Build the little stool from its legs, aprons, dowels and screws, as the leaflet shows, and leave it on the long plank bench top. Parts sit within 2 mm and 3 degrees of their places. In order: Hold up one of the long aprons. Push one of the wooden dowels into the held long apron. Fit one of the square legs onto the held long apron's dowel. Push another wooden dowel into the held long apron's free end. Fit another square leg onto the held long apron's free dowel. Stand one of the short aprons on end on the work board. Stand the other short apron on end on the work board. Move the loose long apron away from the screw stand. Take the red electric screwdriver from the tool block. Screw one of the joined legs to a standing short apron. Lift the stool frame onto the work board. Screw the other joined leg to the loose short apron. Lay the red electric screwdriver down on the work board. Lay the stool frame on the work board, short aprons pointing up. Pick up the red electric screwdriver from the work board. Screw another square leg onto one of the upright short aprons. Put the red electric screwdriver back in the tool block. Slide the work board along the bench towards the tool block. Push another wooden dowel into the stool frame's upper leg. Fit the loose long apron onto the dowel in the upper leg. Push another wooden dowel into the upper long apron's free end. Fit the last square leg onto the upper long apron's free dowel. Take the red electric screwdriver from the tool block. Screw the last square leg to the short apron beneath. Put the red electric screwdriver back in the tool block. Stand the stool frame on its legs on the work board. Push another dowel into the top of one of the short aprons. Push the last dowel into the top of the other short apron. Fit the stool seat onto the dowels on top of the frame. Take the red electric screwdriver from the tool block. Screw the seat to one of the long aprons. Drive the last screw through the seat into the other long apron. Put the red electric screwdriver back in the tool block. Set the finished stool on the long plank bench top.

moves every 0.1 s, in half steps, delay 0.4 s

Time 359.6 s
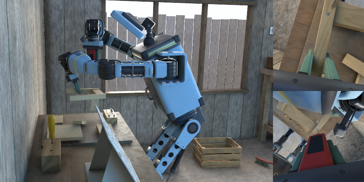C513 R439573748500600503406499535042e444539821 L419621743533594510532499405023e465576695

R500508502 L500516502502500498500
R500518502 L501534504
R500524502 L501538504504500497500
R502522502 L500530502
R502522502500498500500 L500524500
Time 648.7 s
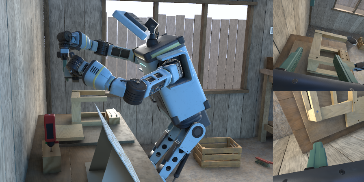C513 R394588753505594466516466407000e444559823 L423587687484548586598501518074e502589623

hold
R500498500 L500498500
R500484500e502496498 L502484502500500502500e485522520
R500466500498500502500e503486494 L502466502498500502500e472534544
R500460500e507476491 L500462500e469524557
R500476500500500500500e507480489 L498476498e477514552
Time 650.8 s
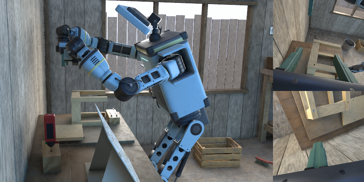C513 R393580752505594467516466407000e445555818 L423569686484548586598501518074e493590636

B498521500
B498523500
B498525500
B498527500
B498529500
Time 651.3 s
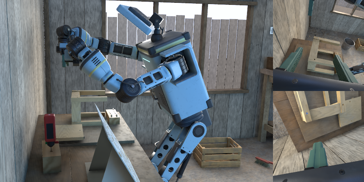C513 R396580743505594467516466407000e448555807 L426569676484548586598501518074e496590625

B497531500
B497532500
B497533500
B497535500
B497536501
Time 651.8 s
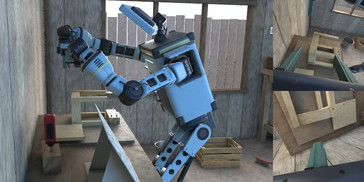C513 R400580730505594467516466407000e452555796 L430569664484548586598501518074e499590614

B497537501
B497538500
B497538500
B497539500
B496540500
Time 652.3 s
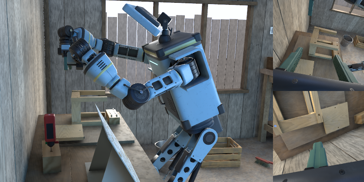C513 R405580713505594467516466407000e457555779 L435569647484548586598501518074e504590597

B496541500
B496541500
B497541500
B497540500
B497540500
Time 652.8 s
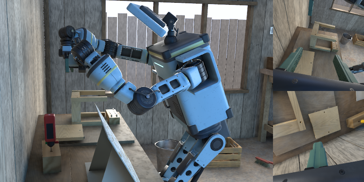C513 R411580693505594467516466407000e463555759 L442569627484548586598501518074e511590577

B496540500
B496540500
B497540500
B497539500
B497538501
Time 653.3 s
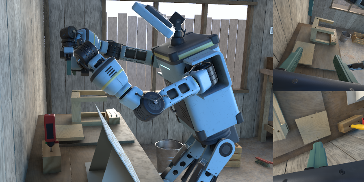C513 R418580671505594467516466407000e469555738 L448569605484548586598501518074e517590556

B497537501
B497536500
B497535500
B497533500
B497532500
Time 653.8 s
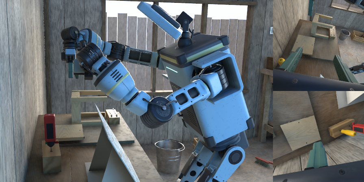C513 R424580651505594467516466407000e476555717 L454569585484548586598501518074e523590535

B497530500
B497529500
B498527500
B498525500
B498523500
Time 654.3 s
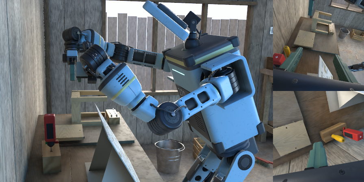C513 R429580633505594467516467407000e481555699 L460569567483548586598501518074e529590517

B498521500
B499519500
B499517500
B499515500
B499513500
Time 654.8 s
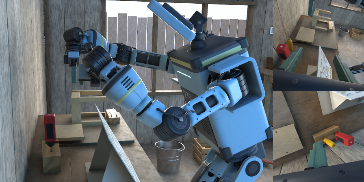C513 R434580619505594467516467407000e485555686 L464569553483548586598501518074e533590504

B499510500
B499508500
B499506500
hold
B500501503
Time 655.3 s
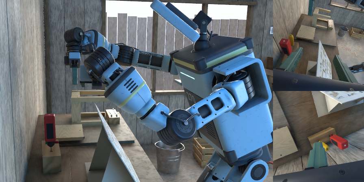C513 R436580611505594467516467407000e488555677 L467569545483548586598501518074e536590495

B500500511
B500500525
B500500540
B500500553
B500500563
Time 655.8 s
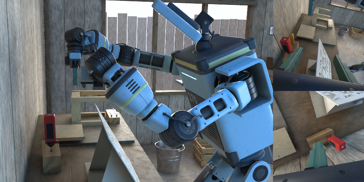C513 R437580608505594467517467407000e489555674 L468569542483548586598501518074e537590493

B500500569
B500500573
B500500573
B500500570
B500500563
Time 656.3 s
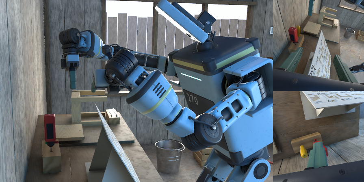C513 R439580583510594468531466411000e480555656 L480569523470548583594501534074e556590485

B500500553
B500500541
B500500528
B500500513
hold
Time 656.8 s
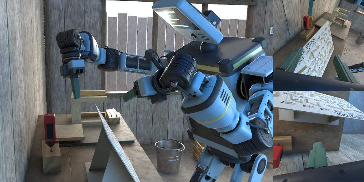C513 R452580542518594472553467422000e471555624 L507569495449548572582501557074e590590478

hold
hold
hold
R481498521501486506540
R457496544502472512540
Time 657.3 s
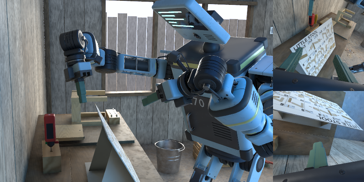C513 R458580530521594474560467427000e471555613 L517569487443548567577501564074e602590478

R436494565504460516540
R425498576505450520540
R422510579505444520540
R423524577507442519526
R427540574509442519500
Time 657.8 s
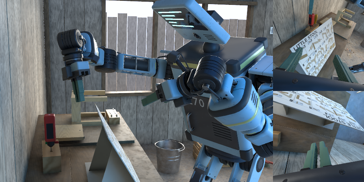C513 R454580534519595476568470433015e470554615 L517569487443548567577501564074e601590478

R431552572510442517500
R433564569510442515500
R436566565510444515500
R447558553508454513500
R461542539505464509500
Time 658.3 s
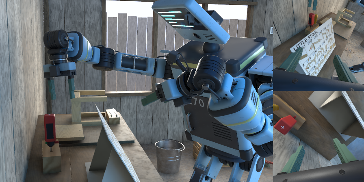C513 R434584555510599489596487475069e467554623 L517569487443548567577501564074e602590478

R479522521503480506500
hold
hold
hold
R500522500
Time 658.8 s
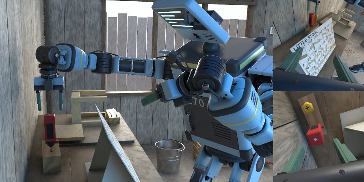C513 R418599570500600499598500519069e464560631 L517569487443548567577501564074e602590478

R500546500500500498500
R500566502
R500570500498500498500
R502566500498502498500
R502554500
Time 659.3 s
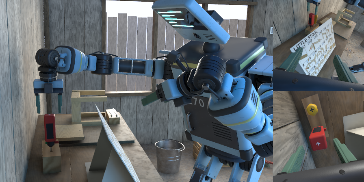C513 R417603571499600500598501522069e464561632 L517569487443548567577501564074e602590478

R500546500
R500538500
R500522500
hold
R500500500
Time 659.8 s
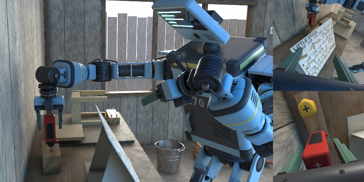C513 R418620571501600499598499521069e463569633 L517569487443548567577501564074e602590478

R500500500500500500460
hold
hold
hold
hold
hold
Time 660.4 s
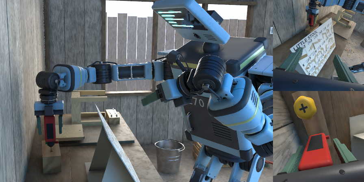C513 R418624571501600499598500521063e463572634 L517569487443548567577501564074e602590478

hold
R500500500
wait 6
R498470500 L489484489
R498438502 L475464477
R498412502 L464448469
R500408502500496500500 L459444463
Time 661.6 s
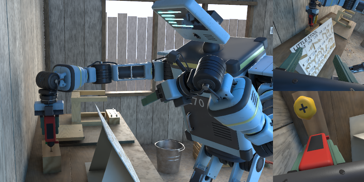C513 R418624571501600499598499521042e463572634 L517569487443548567577501564074e602590478

R507404505500480500500 L461448465
R517404508500464500500 L470460474
R526408511500448502500 L484478486
R532410512500440502500
R532410514502436500500e506452513
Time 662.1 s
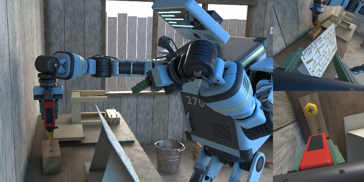C513 R418606572501600499597499524042e463565633 L509558480444548567577501564074e593578479

R532410514502436500500e510432513
R532410514502436500500e514426516
R530412514500438500500e518428514 Le502496500
R526430511502450500500e519442508
R519450508502462500500e514460502
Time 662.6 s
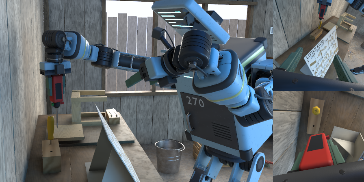C513 R425581575500600500573500569042e464553636 L506554478444548567577501564074e588569481

R510468503500480500500e508478501
R502488502500494500500e504492501
Re502498500
hold
hold
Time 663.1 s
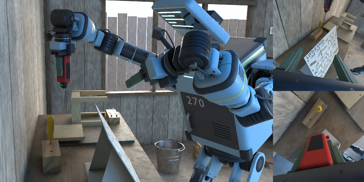C513 R432563578499600500534500594042e468537639 L506554477443548567577501564074e588569481

B500500499
B500500492
B500500479
B500500464
B500500451
R500498502 B500500441
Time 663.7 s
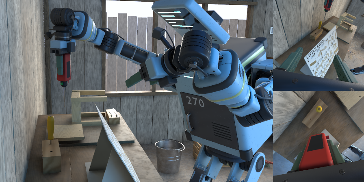C513 R432563578499600501534500594042e469536640 L506554478443548567577501564074e588569481

B500500432
B500500427
B500500427
B500500429
B500500434
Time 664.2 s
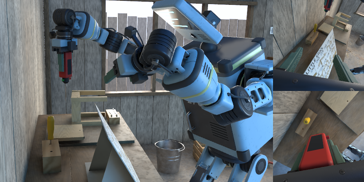C513 R429563606499600501549500587042e477536664 L485554495456548576587501550074e563569485

B500500443
B500500455
B500500468
B500500483
hold
